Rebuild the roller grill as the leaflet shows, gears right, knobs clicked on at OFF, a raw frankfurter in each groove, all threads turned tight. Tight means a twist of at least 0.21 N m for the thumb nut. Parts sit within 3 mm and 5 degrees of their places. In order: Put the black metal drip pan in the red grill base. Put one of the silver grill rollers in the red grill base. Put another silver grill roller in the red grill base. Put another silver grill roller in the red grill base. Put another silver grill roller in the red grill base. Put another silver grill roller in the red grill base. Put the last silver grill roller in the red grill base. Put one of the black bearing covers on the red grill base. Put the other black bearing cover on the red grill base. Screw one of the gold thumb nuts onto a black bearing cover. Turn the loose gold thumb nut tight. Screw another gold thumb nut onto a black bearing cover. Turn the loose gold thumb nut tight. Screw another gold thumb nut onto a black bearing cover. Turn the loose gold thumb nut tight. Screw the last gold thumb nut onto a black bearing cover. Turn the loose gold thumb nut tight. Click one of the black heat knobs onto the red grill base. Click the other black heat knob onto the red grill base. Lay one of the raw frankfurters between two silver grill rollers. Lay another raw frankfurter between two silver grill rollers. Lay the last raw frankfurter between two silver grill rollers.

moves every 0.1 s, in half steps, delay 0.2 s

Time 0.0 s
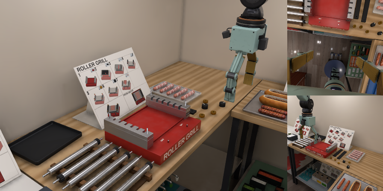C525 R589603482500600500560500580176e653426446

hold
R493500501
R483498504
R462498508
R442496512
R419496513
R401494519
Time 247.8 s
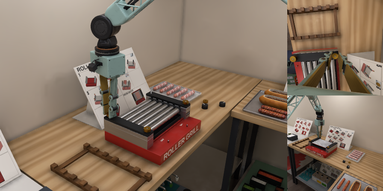C525 R470634503500600500435500576025e562483472

R500500500500502500500
R500500500500526500500
R500500500500558500500
R500500500500580500500
R500500500500584500500
R500500500500582500500
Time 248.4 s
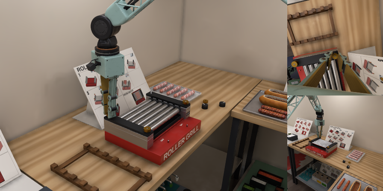C525 R470634503500600500451500587025e562483472

R500500500500582500500
R500500500500582500500
R500500500500582500500
R500500500500582500500
R500500500500582500500
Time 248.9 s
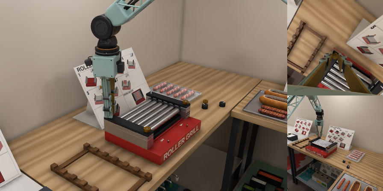C525 R470634503500600500524500597025e562483472

R500500500500582500500
R500500500500582500500
R500500500500582500500
R500500500500584500500
R500500500500582500500
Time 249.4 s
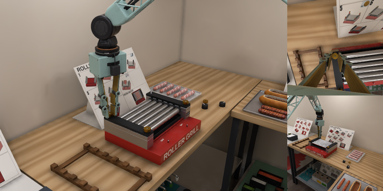C525 R470634503500600500584500555025e562483472

R501500502500582500500
R501500502500582500500
R500500500500582500500
R500500500500578500500
R500500500500552500500
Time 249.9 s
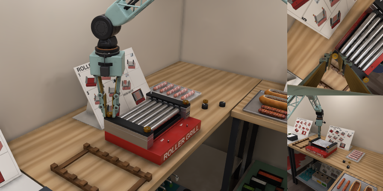C525 R470634503500600500599500490025e562483472

R501500502500522500500
hold
hold
R500500500500518500500
R500500500500538500500
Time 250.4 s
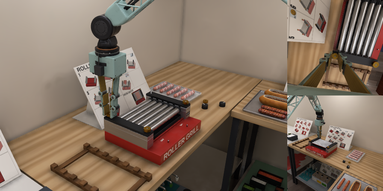C525 R470634503500600500584500446025e562483472

R501500502500548500500
R501500502500548500500
R501500502500548500500
R500500500500548500500
R500500500500550500500
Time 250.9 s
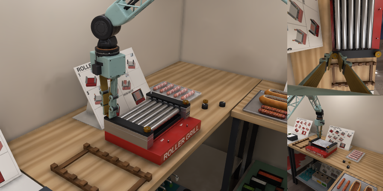C525 R470634503500600500565500424025e562483472

R500500500500548500500
R500500500500532500500
hold
hold
R500500500500522500500
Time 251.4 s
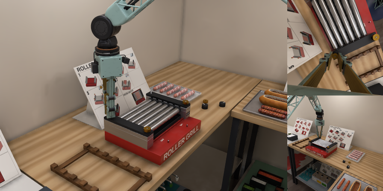C525 R470634503500600500532500405025e562483472

R500500500500538500500
R500500500500532500500
R500500500500516500500
hold
hold
